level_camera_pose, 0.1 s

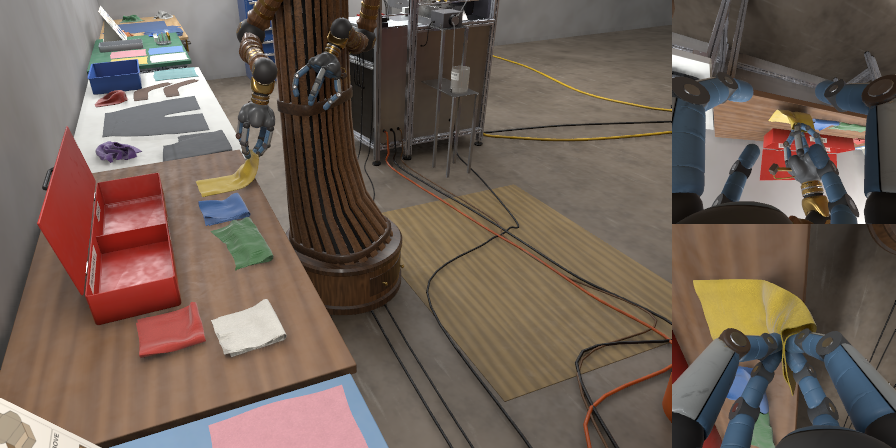R -314 654 1602, -26 96 -10, 88 19 -43, 5, tips 0 -13 178, 12 2 178, 2 12 178, -11 -3 177. L -110 550 1873, -43 81 -41, 90 42 -12, 99, tips 0 60 179, 59 0 179, 0 -59 179, -60 0 179. Base. Camera 1599, -2 51 86, 100 3 0
R421663650474596490588519457005t500500500i500500500m500500500r500500500 L472637718457581459590542488099t500500500i500500500m500500500r500500500 B500500500

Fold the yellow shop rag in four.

R417661648482598493589513457000t500512493i482499490m498483490r516503491 L472637718457581459590542488100r499500500
